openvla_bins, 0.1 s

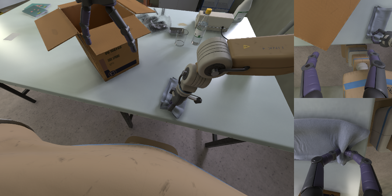R 117 35 531, -15 44 89, -40 80 -46, 5, tips 0 -13 144, 0 9 144. L -112 -163 317, 0 50 87, 97 21 -12, 126, tips 0 75 146, 0 -74 147. Head 14 60. Camera 1256, 0 -50 -87

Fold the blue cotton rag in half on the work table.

128 126 126 128 128 128 0 128 128 128 128 128 128 128 128 128 128 128 128 255 128 128 128 128 128 128 128 128
